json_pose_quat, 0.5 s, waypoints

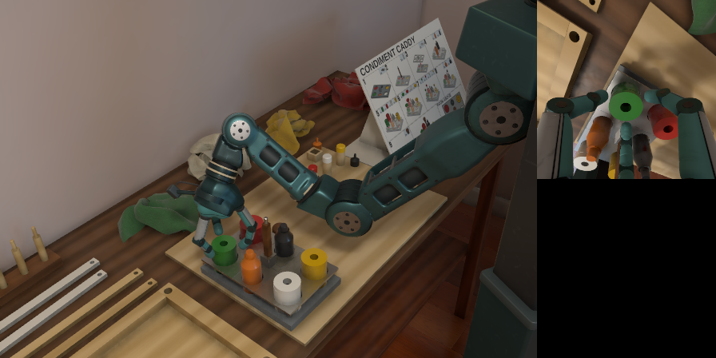R 336 406 95, 0 1 -100, 47 -88 -1, 61, tips 0 -39 152, 34 19 152, -33 19 152. Base. Camera -532 614 887, 76 -28 -59, -37 -93 -5
{"arm": {"position": [0.336, 0.406, 0.095], "rotation": [0.004, -0.970, -0.242, 0.000], "gripper": 0.061, "thumb": [0.000, -0.039, 0.152], "index": [0.034, 0.019, 0.152], "middle": [-0.033, 0.019, 0.152]}, "base": [0.000, 0.000, 0.000]}

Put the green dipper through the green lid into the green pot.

{"arm": {"position": [0.336, 0.406, 0.107], "gripper": 0.063, "thumb": [0.000, -0.040, 0.153], "index": [0.035, 0.020, 0.153], "middle": [-0.034, 0.020, 0.153]}}
